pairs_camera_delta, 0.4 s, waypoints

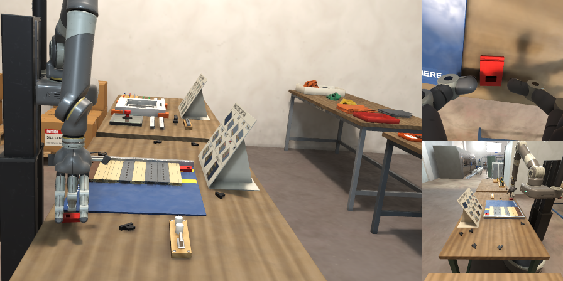R -393 188 1259, -7 98 19, 27 20 -94, 43, tips 0 -34 157, 30 124 157, 0 32 160, -30 125 157. Base. Camera 541, 9 -97 -23

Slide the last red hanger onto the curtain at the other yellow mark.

position x=-3 y=+26 z=+6 rotation rx=+0.0 ry=+1.0 rz=+0.2 grip=-1 thumb thumb_x=+0 thumb_y=+0 thumb_z=+0 index index_x=+0 index_y=+0 index_z=+0 middle middle_x=+0 middle_y=-1 middle_z=+0 ring ring_x=+0 ring_y=+1 ring_z=+0 | base forward=+0 left=+0 turn_left=+0.0
